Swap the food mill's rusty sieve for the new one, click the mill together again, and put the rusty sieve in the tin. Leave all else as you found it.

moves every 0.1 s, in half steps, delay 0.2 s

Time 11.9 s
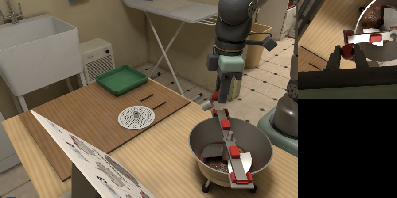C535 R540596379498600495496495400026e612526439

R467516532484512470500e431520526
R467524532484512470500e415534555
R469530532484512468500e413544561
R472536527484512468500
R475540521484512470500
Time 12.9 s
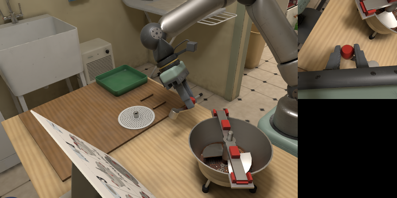C535 R525613393548578460466475409026e577544456

R498554502494506489500
R500534502497502495500
hold
hold
hold
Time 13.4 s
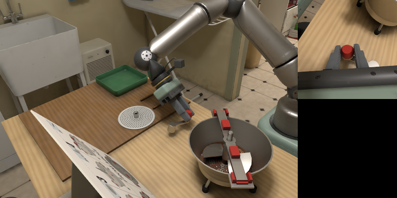C535 R524625394557567452457474413026e567556463

R498514500
R498526500500500500520
R500518500
hold
R500500500
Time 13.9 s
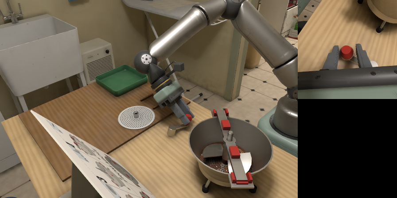C535 R524628394557567452458474413046e565558463

hold
hold
R491468504500504498509
R484436507500508498500e517474489
R491432496503518497500
